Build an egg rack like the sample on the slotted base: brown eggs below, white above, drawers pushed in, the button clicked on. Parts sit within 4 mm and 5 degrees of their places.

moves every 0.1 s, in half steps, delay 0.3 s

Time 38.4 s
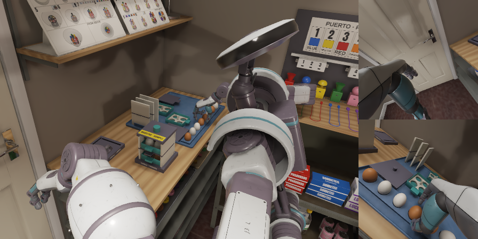C531 R546717628500600500405500532032t521522653i521594655m509555593e672640575 L422655386500600500596500471119t522514652i530370654m506370654e516605284

Rt500504500i500496500
Rt500506500i500494500
Ri501494500
Rt500504500i501494500
Rt500503500i501494500
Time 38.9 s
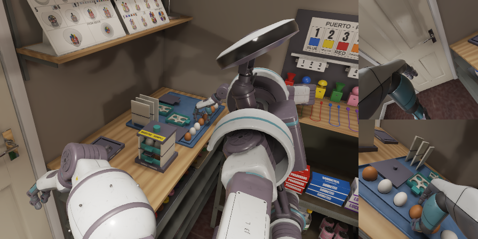C531 R546717629500600500405500532027t521525653i522591655m509554593e672640575 L422655386500600500596500471119t522514652i530370654m506370654e516605284

Rt500503500i500495500
Rt500499500i500499500
Rt500503500i500496499m500500499
Rt501507499i501492498m500500496
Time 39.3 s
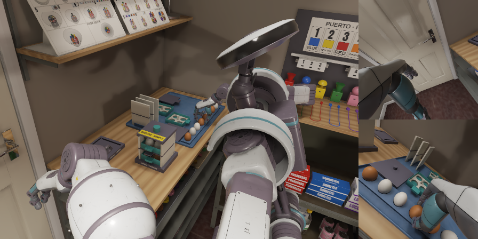C531 R546717629500600500405500532021t521529653i522585655m509554593e672640575 L422655386500600500596500471119t522514652i530370654m506370654e516605284

Rt501511498i501490498
Rm500500496
Rt501511498i502490498m500500496
Ri502489498m500500496
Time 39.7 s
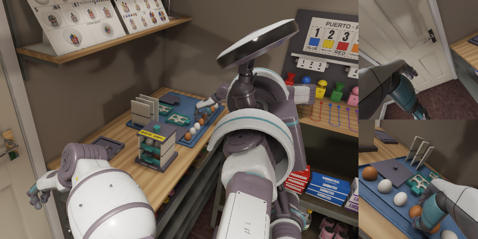C531 R546717628500600500405500532020t521529653i523584655m509555589e672640575 L422655386500600500596500471119t522514652i530370654m506370654e516605284

Rm500500496
Rm500500496
R498488502
R493464503500498500500m500500496
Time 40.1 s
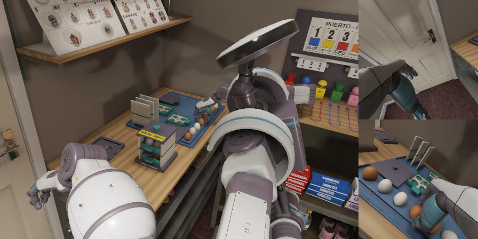C531 R546717629500600500405500532019t522530653i523584655m509555585e672640575 L422655386500600500596500471119t522514652i530370654m506370654e516605284

R471450512500490500500e481480529
R439452523500478500500e451474561
R414462536500468500500m500501499e424476583
R402474543500464500500e410476588
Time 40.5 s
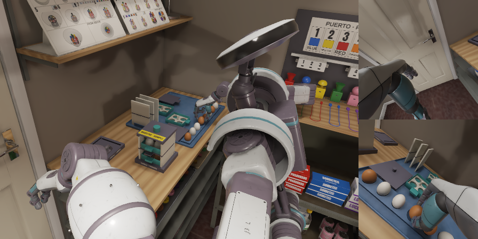C531 R544711629500600500404500529019t522530653i523583655m509555580e671638577 L422654386500600500596500471119t522514652i530370654m506370654e516605284

R402482543500464500500
R402484541500464500500
R409484539500466500500
R416486536500468500500
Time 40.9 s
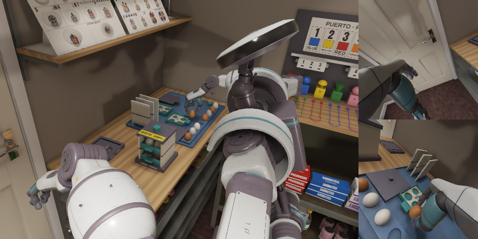C531 R525705637500600500400500505020t522530653i523583655m509556579e654633594 L422654386500600500596500471119t522514652i530370654m506370654e516605284

R434490528500476500500
R452494520502484500500
R475498513502490500500
hold
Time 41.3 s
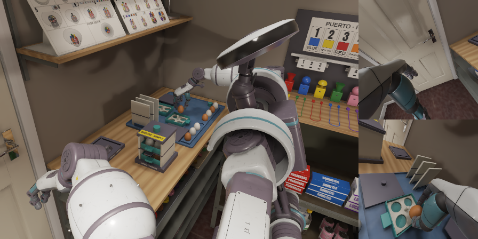C531 R508702644500600500402500482020t522530653i523584655m509556579e633626608 L422655386500600500596500471119t522514652i530370654m506370654e516605284

R500498500
hold
hold
R500524500e493490505
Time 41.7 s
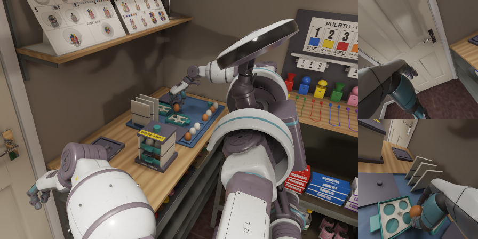C531 R504702646500600500403500478020t522530653i523583655m509556579e629624610 L422655386500600500596500471119t522514652i530370654m506370654e516605284

R500548500
R500558498
R498550500
R500540500
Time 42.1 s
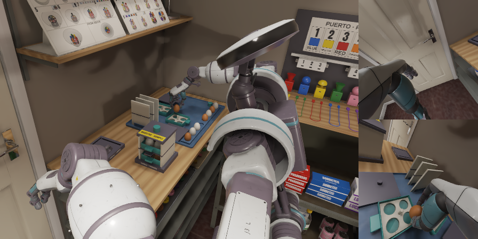C531 R505707646500600500402500478020t522530653i523583655m509556579e628623611 L422655386500600500596500471119t522514652i530370654m506370654e516605284

R500526500
R500512500
Rt501508498i501492498
Rt500503500i500497500
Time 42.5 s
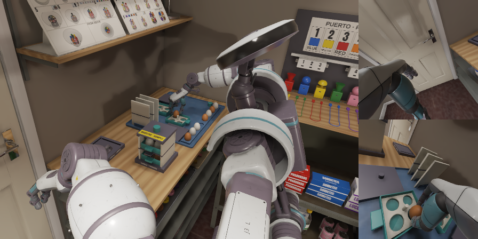C531 R504715646500600500402500478020t522530653i523583655m509556579e625622612 L422655386500600500596500471119t522514652i530370654m506370654e516605284

Rt500499500i500501500
hold
Rt500499500i500501500
Rt500499500
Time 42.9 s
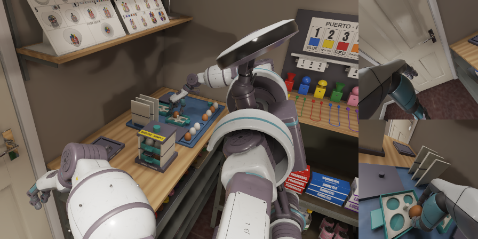C531 R504716646500600500402500478021t521529653i523585655m509556579e625622612 L422655386500600500596500471119t522514652i530370654m506370654e516605284

Rt500497500i500502500
hold
Rt500497500
Rt500497500
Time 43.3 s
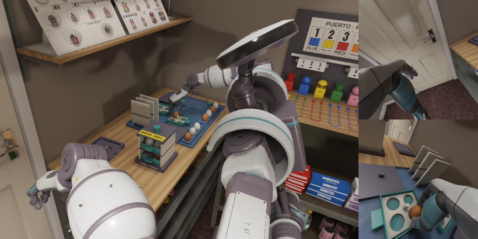C531 R504716646500600500402500478023t522528653i523586655m509556579e625622612 L422655386500600500596500471119t522514652i530370654m506370654e516605284

R500496500
R500476500
R501452494t500498500i500501500
R509446469498502500500t500496500i499506500m500499505
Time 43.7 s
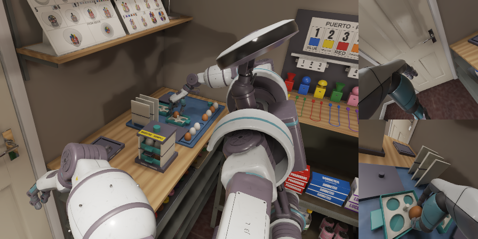C531 R504715646500600500402500478026t522525653i523587655m509556579e625622612 L422655386500600500596500471119t522514652i530370654m506370654e516605284

R518454438498504500500i499507499m500500507e553520475
R526474414500508500500t500498500m500500507e565520467
R529490400500510500500m500500507
R532500394500510500500i499500500m500499506
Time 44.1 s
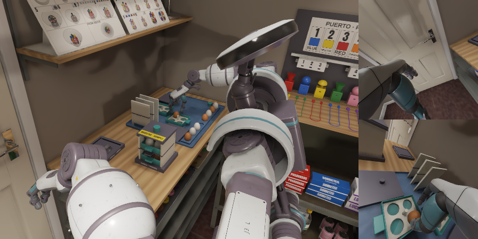C531 R506706640500600500402500479032t522522653i522592655m509555583e632625608 L422655386500600500596500471119t522514652i530370654m506370654e516605284

R530500396498508500500m500499505
R530502396498508500500
R530502394498510500500e551510464
R530500394500510502500e547508464
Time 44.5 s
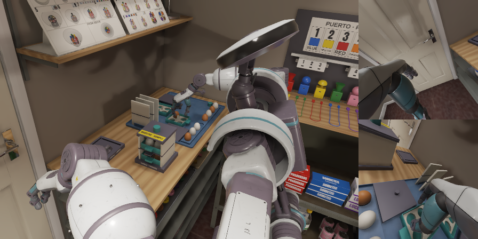C531 R513705616500600501401500487033t521521653i521594654m509554592e646630600 L422655386500600500596500471119t522514652i530370654m506370654e516605284

R530502396500510502500e543508465
R527504406498508500500
R524508419498506500500
R518508440498504500500
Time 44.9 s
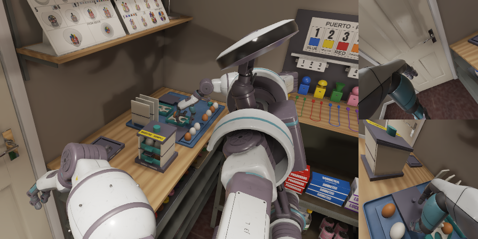C531 R519705597499600501400500494033t521521653i521594654m509554592e656632593 L422655386500600500596500471119t522514652i530370654m506370654e516605284

R511508459498504500500
R504504480
R501502494
hold
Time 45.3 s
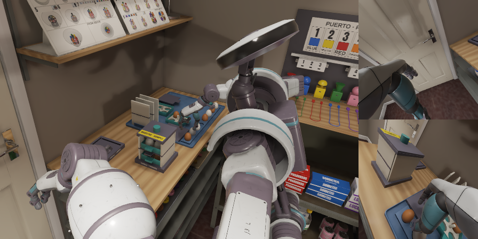C531 R523706584500600501400500498033t521521653i521594654m509554592e661635588 L422655386500600500596500471119t522514652i530370654m506370654e516605284

hold
R500516502
R502532502
R502540500
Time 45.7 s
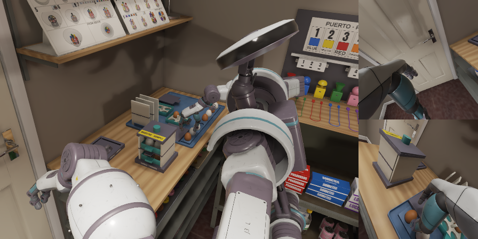C531 R523707583500600500400500499033t521521653i521594654m509554592e661635588 L422655386500600500596500471119t522514652i530370654m506370654e516605284

R500538500
R500534500
R500526500e494494507
R500514500e497498503
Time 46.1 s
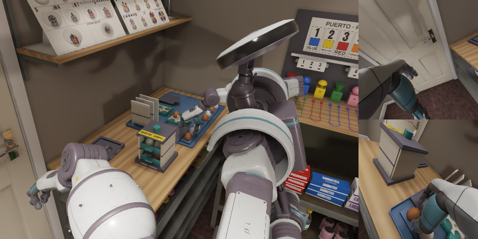C531 R523714583500600500400500498033t521521653i521594654m509554592e660636588 L422655386500600500596500471119t522514652i530370654m506370654e516605284

R500504500e500496502
Re502502498
hold
hold
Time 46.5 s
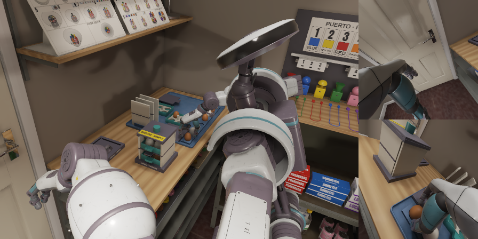C531 R523717583500600500400500499033t521521653i521594654m509554592e659636589 L422655386500600500596500471119t522514652i530370654m506370654e516605284

Rt500502500i500499500
Rt500505500i501495500
hold
Rt500504500i501496500
